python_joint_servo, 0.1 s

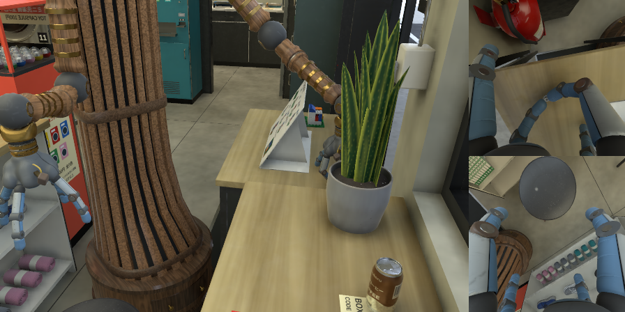R joints 21 -4 16 110 5 -100 99, 444 -500 898, 12 0 -99, -70 -71 -8, 195, tips 0 -110 179, 109 0 179, 0 109 179, -109 0 179. L joints 48 42 -78 51 44 -69 79, 696 423 773, 0 1 -100, -32 -95 -1, 9, tips 0 15 162, 125 0 173, 0 -14 162, -127 0 171. Torso joints 583. Base. Camera 1375 -673 1487, -67 59 -45, 66 75 0
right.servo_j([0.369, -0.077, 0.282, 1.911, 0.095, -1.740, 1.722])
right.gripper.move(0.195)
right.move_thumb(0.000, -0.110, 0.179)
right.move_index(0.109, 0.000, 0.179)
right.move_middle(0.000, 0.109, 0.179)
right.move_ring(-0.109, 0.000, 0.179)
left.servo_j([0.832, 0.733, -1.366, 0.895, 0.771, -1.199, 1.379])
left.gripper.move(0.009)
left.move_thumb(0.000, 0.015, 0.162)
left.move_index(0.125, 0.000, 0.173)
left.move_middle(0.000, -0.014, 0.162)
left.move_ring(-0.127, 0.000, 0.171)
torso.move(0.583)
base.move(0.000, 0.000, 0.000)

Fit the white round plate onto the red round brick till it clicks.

right.servo_j([0.369, -0.078, 0.282, 1.912, 0.095, -1.739, 1.722])
left.servo_j([0.968, 0.732, -1.425, 1.020, 0.762, -1.252, 1.357])
left.gripper.move(0.000)
left.move_thumb(0.000, 0.012, 0.161)
left.move_index(0.122, 0.000, 0.174)
left.move_middle(0.000, -0.012, 0.160)
left.move_ring(-0.121, 0.000, 0.174)
